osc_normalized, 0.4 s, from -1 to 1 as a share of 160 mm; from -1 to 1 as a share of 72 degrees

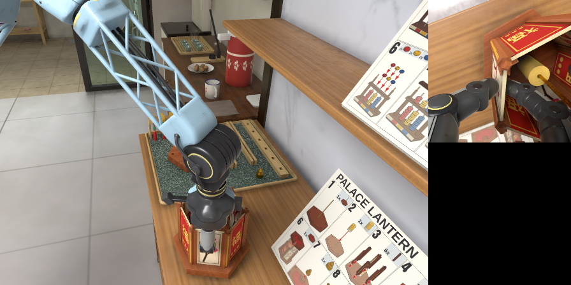R 525 -464 925, 10 9 -99, 76 63 13, 2, tips 0 -13 174, 30 97 176, 0 12 178, -30 94 177. Base. Camera 174 -806 1533, 59 57 -57, 71 -70 3

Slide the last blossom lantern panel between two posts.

[0.000, -0.001, 0.118, 0.000, 0.000, 0.000, 0.62, 0.000, -0.105, 0.009, 0.000, 0.108, -0.066, 0.000, 0.092, 0.003, 0.000, 0.121, -0.066, 0.000, 0.000, 0.000]
